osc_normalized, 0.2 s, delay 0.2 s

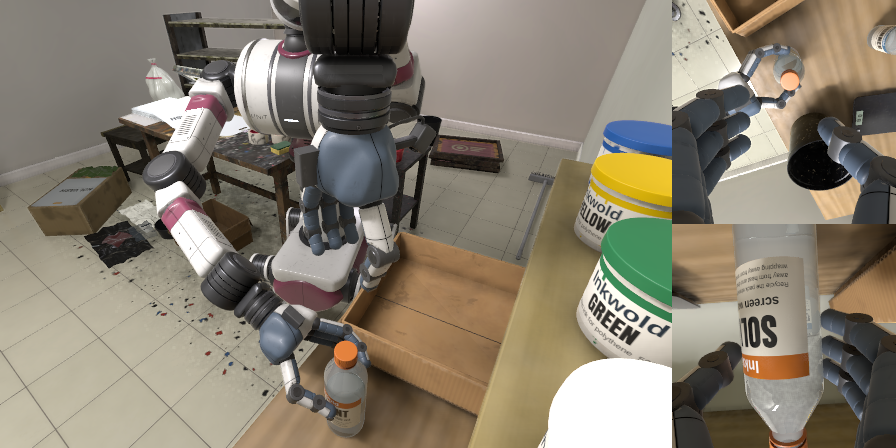R 706 261 101, 25 87 -42, -96 28 0, 63, tips 0 -44 145, 23 36 147, 0 37 147, -23 36 147. L 694 266 342, 0 0 -100, 71 71 0, 55, tips 0 38 145, 23 -35 147, 0 -35 147, -23 -35 147. Camera 965 335 579, -78 -24 -57, -29 96 -1

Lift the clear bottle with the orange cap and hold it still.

[0.000, 0.000, 0.000, 0.000, 0.000, 0.000, 0.14, 0.000, 0.009, 0.000, 0.000, 0.002, 0.001, 0.000, -0.027, 0.000, 0.000, 0.005, 0.000, 0.000, 0.000, 0.000, 0.000, 0.000, 0.000, 0.12, 0.000, 0.000, 0.000, 0.000, 0.000, 0.000, 0.000, 0.000, 0.000, 0.000, 0.000, 0.000]
